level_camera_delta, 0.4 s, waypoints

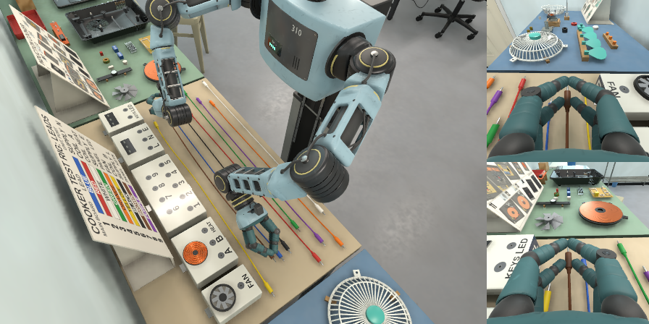R -288 840 909, -50 43 75, 83 0 56, 0, tips 19 -7 130, 19 6 130, -19 13 131, -19 -11 131. L 104 835 336, 51 42 -75, -83 -1 -56, 0, tips 19 7 131, 19 -5 131, -19 -12 131, -19 11 131. Base. Camera 912, 3 80 60, 100 -4 0

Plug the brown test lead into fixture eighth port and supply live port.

R515422492456528506500t500502499i500496498m500492497r500507497 L459406549514476541500t500496499i500506497m500509497r500491497 B500500500
